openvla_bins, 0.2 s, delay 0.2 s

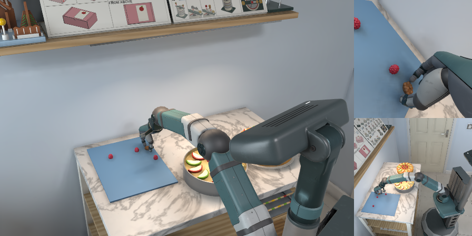R -128 123 1538, 3 84 54, -56 -43 71, 20, tips 15 23 124, 15 71 125, 6 44 74. Base. Camera 894, 1 -87 -50

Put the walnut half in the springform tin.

128 128 128 128 128 128 39 128 130 128 128 125 128 128 128 128 128 128 128
